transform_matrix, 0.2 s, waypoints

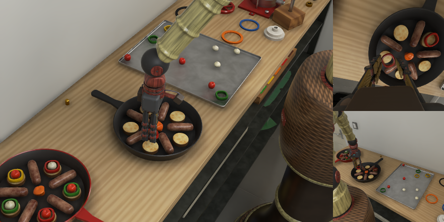R 644 114 81, -1 0 -100, -21 -98 1, 45. Base. Camera 620 1237 1226, -1 -73 -68, -100 -5 7
matrix: 0.977 -0.212 -0.014 0.644 -0.212 -0.977 -0.004 0.114 -0.013 0.007 -1.000 0.081; gripper: 0.045
base: 0.000 0.000 0.000

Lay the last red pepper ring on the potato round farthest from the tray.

matrix: 0.986 -0.169 -0.008 0.646 -0.169 -0.986 -0.001 0.121 -0.008 0.002 -1.000 0.071; gripper: 0.042
